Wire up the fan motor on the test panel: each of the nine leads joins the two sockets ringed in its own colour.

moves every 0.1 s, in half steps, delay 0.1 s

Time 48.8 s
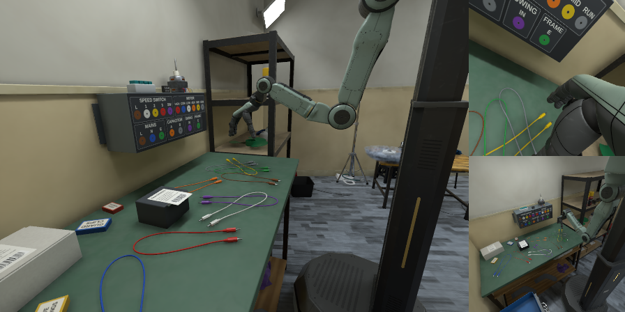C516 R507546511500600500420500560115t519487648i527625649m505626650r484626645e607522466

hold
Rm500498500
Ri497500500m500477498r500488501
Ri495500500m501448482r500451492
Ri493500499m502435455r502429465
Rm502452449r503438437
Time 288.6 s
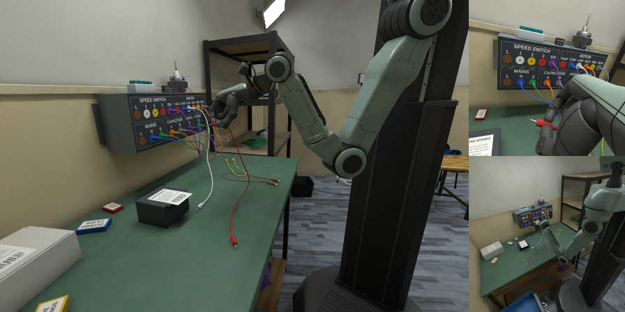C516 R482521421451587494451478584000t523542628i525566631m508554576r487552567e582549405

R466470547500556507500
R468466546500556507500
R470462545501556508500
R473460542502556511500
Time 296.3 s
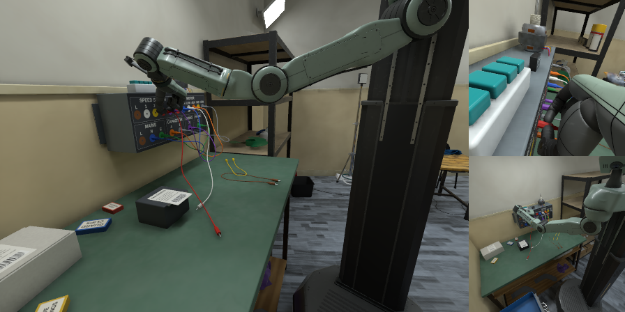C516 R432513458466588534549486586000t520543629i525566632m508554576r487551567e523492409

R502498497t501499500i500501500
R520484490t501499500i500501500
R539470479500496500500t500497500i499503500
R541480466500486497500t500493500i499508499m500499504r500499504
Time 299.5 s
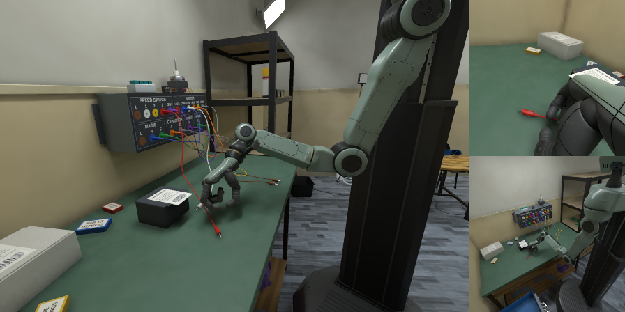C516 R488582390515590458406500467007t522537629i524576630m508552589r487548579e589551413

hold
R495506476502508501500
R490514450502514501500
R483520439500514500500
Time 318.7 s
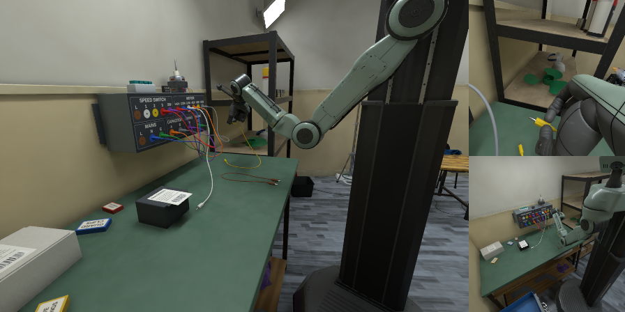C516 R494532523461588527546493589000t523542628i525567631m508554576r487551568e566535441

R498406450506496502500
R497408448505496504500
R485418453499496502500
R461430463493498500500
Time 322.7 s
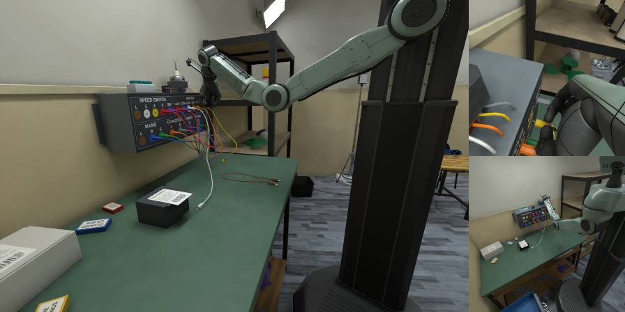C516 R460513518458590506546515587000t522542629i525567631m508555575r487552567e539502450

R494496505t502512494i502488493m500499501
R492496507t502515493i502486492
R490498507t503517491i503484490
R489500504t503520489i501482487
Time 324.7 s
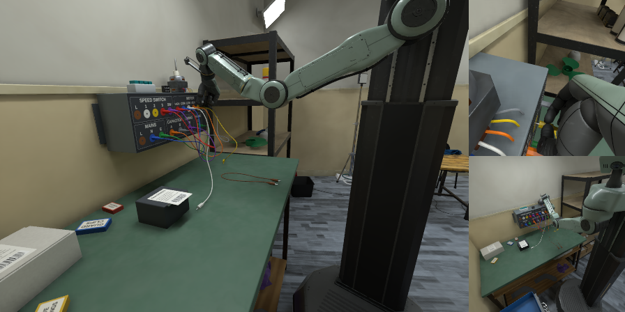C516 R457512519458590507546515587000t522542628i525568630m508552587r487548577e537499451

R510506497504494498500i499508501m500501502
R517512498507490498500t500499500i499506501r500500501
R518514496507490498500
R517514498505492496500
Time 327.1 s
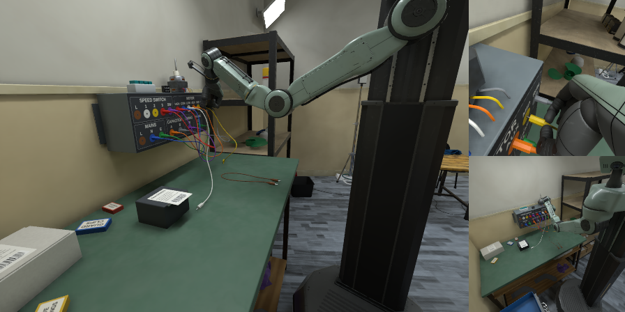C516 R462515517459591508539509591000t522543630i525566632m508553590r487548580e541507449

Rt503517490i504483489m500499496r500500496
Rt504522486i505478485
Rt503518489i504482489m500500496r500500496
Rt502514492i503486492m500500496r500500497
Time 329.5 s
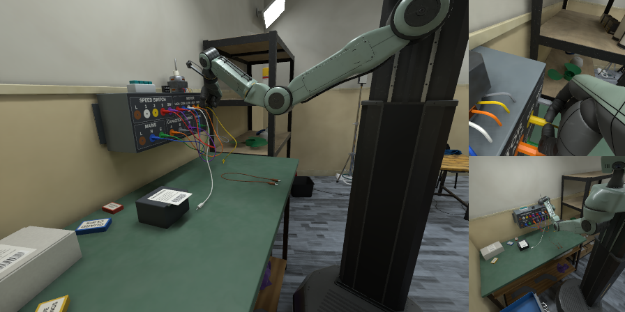C516 R460515518459591510541509591000t520546628i525564631m508554576r487552568e540504449

R490506503498496499500
hold
hold
R496504499497496500500
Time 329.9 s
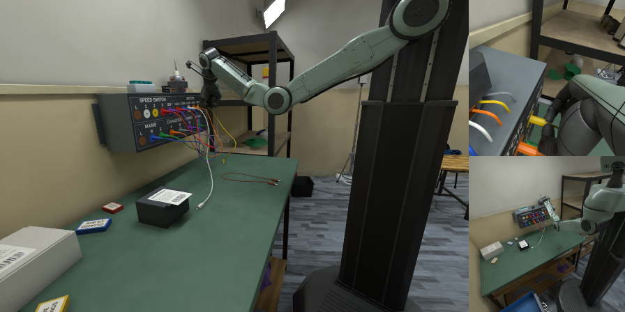C516 R460515518460591509541509591000t520546628i525564631m508554576r487552568e540504449

R501504498
R501504498
hold
hold
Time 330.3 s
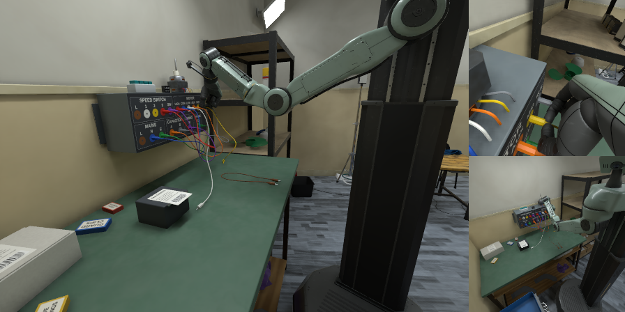C516 R460515518460591508540509591000t521546628i525564631m508554576r487552568e540505449

R498502499t504522487i504480486m500500501r500499501
R497500500t503511493i502491493m500499506r500498505
Rt501497499i499506499m500499510r500497508
R500496500t501500500i500503500m500501509r500499507
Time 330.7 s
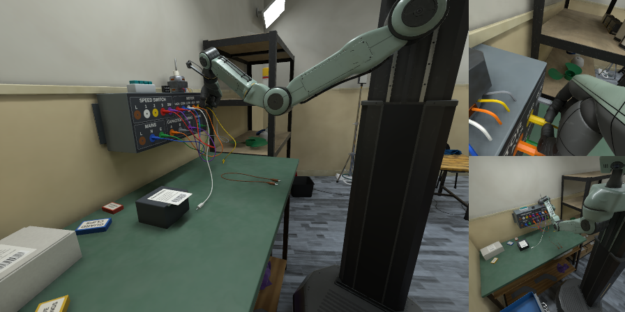C516 R460515518460591508540510591000t522545628i525564630m508553579r487550570e540505449

R519482495t501497501i499506501m500500505r500499507
R542472491501496498500t500493501i498509501m500500503r500499505
R568482499505482494500t500490500i498511500m500500502
R585502514507466488500t500491500m500500502
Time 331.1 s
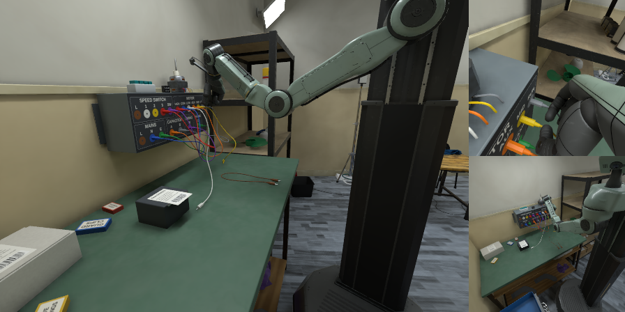C516 R466511517460591508537508593003t522541629i524573631m508553587r487548579e541507449

R578526529507456485500m500500502
R561544539506452482500
R544564541506452482500
R531576541505450486500
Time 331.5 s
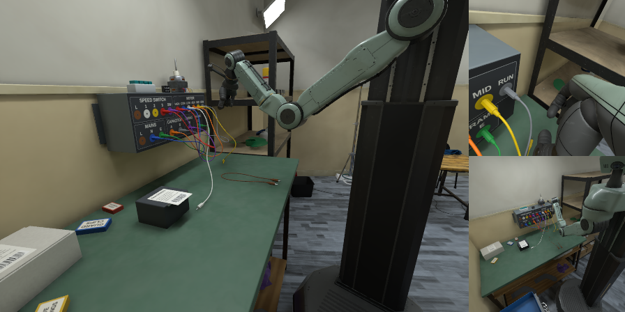C516 R482518523470595501504500600013t522534629i523579631m508553589r487548580e554518453

R525586539504448491500
R521594541502448494500
R520598543501450496500
R519600542502450497500
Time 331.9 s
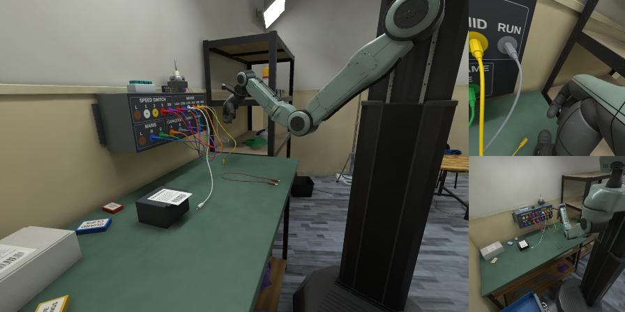C516 R488537532479598493465499594013t522534629i523579631m508553589r487548580e566526457

R518596539504448495500
R517594538505448494500
R514588538505450494500
R513582535505450494500
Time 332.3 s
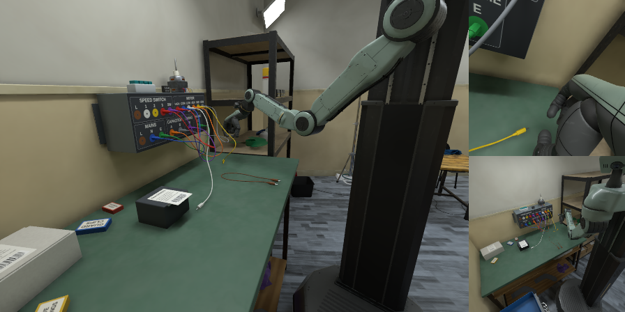C516 R492559540488599489432500573013t522534629i523579631m508553589r487548580e574527462

R514578531506456495500
R515578527505462496500
R511570516504472498500
R508558509504486501500
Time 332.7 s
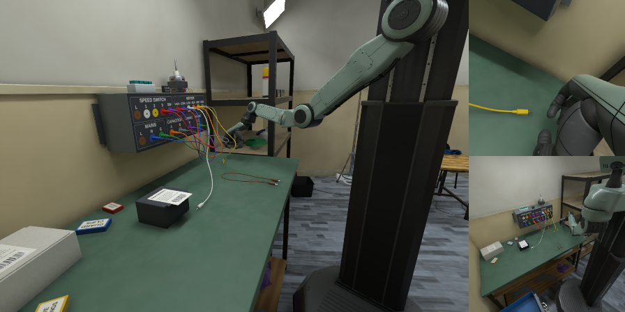C516 R495576547495599489412501548013t522534629i523579631m508553589r487548580e575521471

R503536502502494501500
hold
R500498500
hold
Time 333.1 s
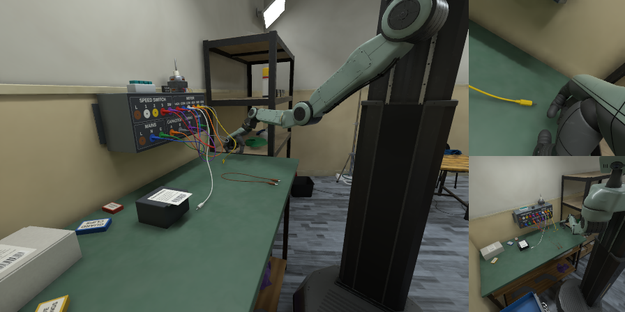C516 R496582548496599490410500543013t522534629i523579631m508553589r487548580e575519473

R497500498
R476506489500506500500
R451512478503512500500
R435514470503516500500
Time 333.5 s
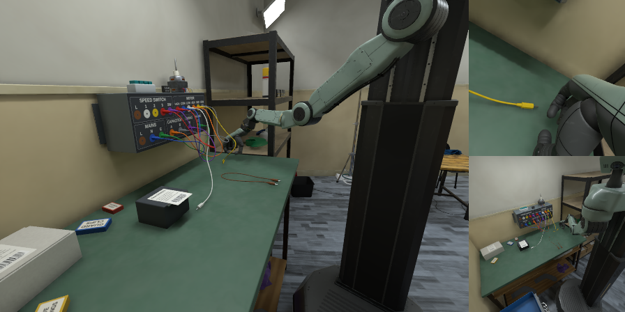C516 R492583546495599490411500546013t522534629i523579631m508553589r487548580e574519472

R430516470500516500500
R451524478500510500500
R481534488500504500500
R497530498
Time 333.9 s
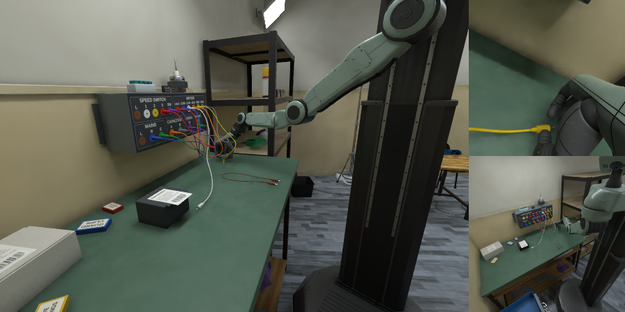C516 R480588541495599491416501554013t522534629i523579631m508553589r487548580e566517469

R500520500
R501510498
hold
hold
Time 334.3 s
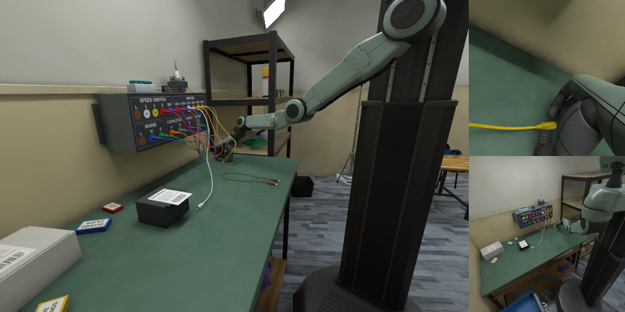C516 R480592540495599491416500554013t522534629i523579630m508553589r487548580e565515470

R502502501t500501500i500499500
Rt500505500i501495500
hold
Ri501495500
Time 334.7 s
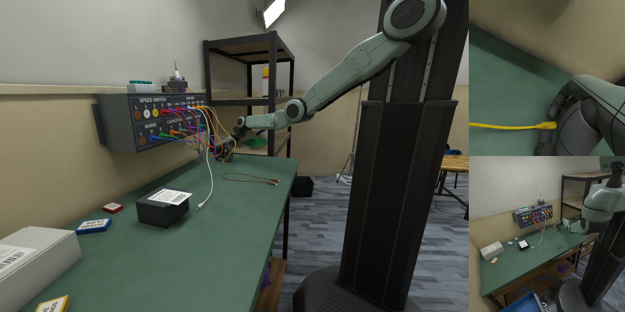C516 R480592541495599491416500554009t523536629i524576630m508553589r487548580e565515470

Ri500495500
hold
Rt499501500i500496500
Rt500502500i501495500
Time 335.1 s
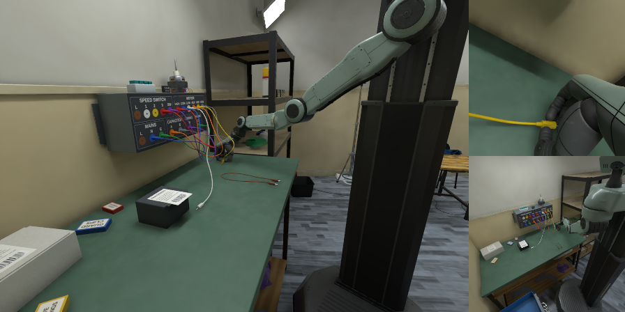C516 R480592541495599491416500554004t523539629i524571630m508553589r487548580e565515470

Rt500503500
Rt500499500i500500499
Rt500502499i500499499m500500499r500500499
Rt500504498i500497498m500500496r500500497
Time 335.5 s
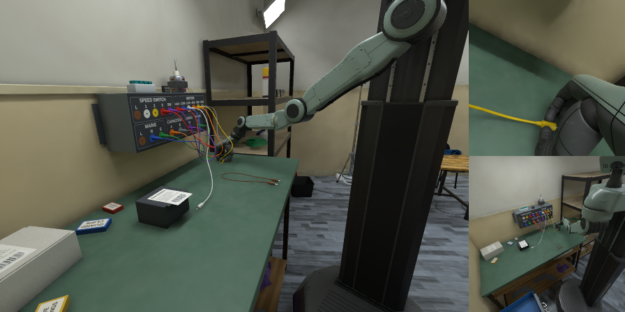C516 R480592541495599491416500554002t522540628i525569630m508553589r487548580e565515470

Ri501496498r500500496
Rm500500496
Rt501505498i501495498m500500496r500500496
Rm500500496
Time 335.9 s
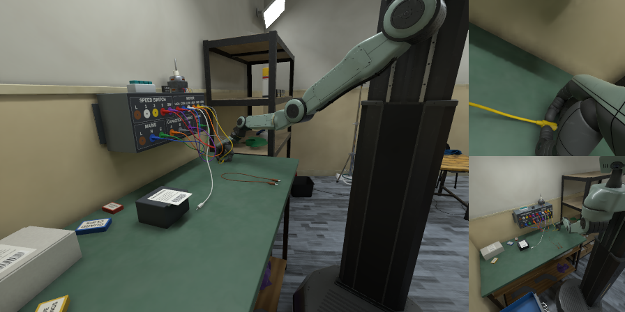C516 R480592541495599491416500554001t522541628i525568629m508553585r487548576e565515470

Rm500500496r500500497
Rm500500496r500501497
R501498498r500501497
R505494496499504502500m500500497r500501497
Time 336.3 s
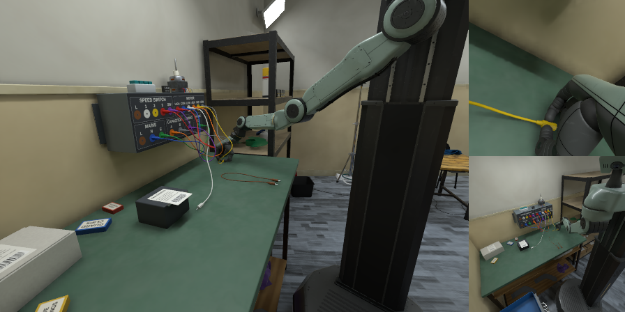C516 R480592541495599491416500554000t523541628i525567630m508553580r487549572e565515470

R512488494499510504500t500505498m500501497r500501497
R522488487498516506500
R533490480495520506500
R541492476495522506500i501495498r499502499
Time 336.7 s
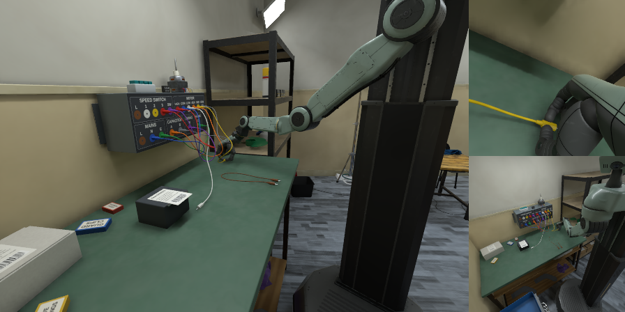C516 R484590538491599490421498562000t522541628i525567630m508554576r487550568e570523465

R546490470497522508500
R549488465497524508500
R552486462496526509500
R554484456494526508500
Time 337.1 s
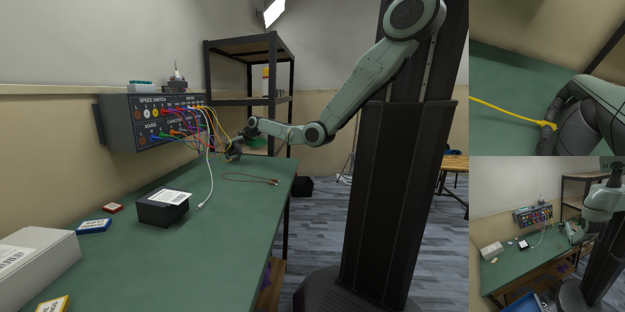C516 R494587532483598490434496575000t522541628i525567630m508554576r486552567e580537453

R558484451494528508500
R561484443494534505500
R566488432493544502500
R562496432497550498500
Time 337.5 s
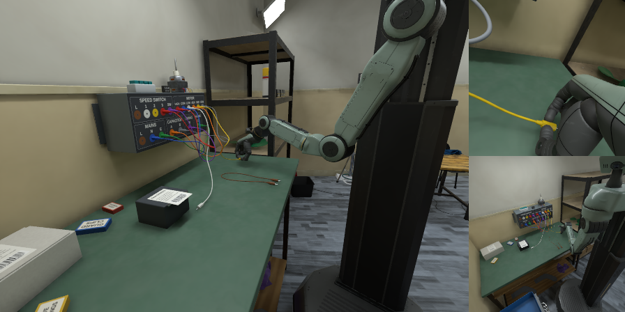C516 R507583520475596492455496589000t522541628i525567630m508554576r486552567e592547438

R547508438499552492500
R537516445498552489500
R538518446497552488500
R544514443495552486500
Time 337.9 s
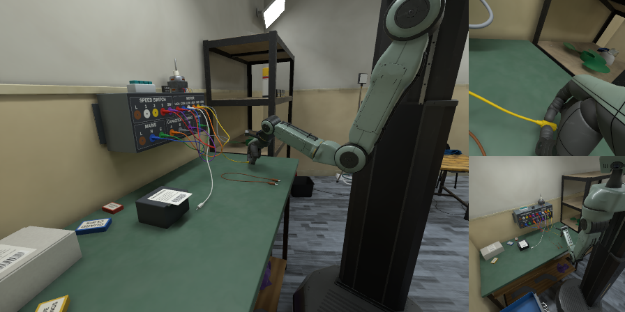C516 R518585507478598500493498600000t522541628i525567630m508554576r486552567e600552424

R550510438492552487500
R550510440494550488500
R547510448496544489500
R537516461496534492500
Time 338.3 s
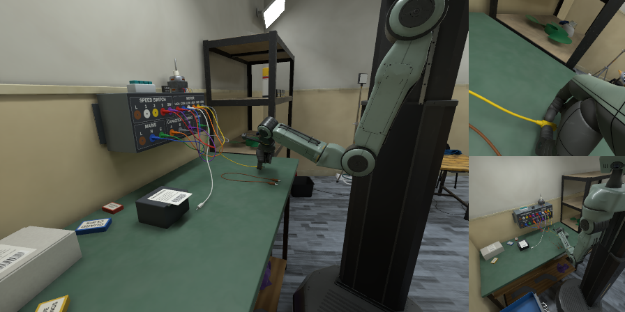C516 R529587495486599504531500595000t522541628i525567630m508554576r486552567e602554418

R525524474498524493500t501506499
R514522485499512494500
R505510494500504497500
hold
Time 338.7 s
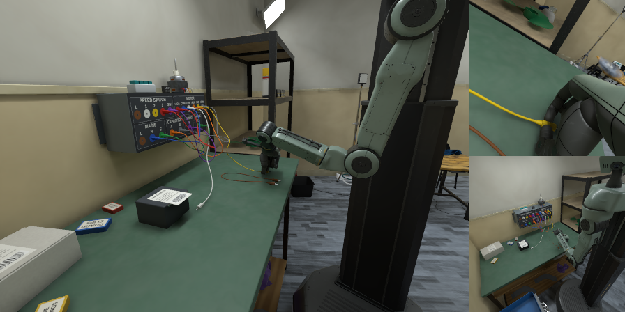C516 R534591490491599505545499589000t523542629i525567630m508554576r486552567e603554416

hold
hold
hold
hold
